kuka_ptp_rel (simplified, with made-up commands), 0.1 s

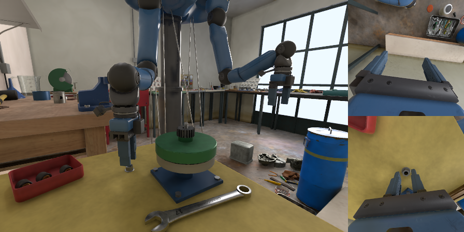R joints 30 16 75 0 -91 -83, 472 -442 37, 0 0 -100, -80 60 0, 29. L joints 3 12 104 0 -115 -3, 493 237 163, 0 0 -100, 0 100 0, 94. Torso joints 834. Base. Camera 906 -532 248, -86 47 -20, 48 88 1

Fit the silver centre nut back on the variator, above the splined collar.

R: PTP_REL {A1 -0.05, A2 0.28, A3 -1.47, A4 0.00, A5 1.19, A6 0.06}
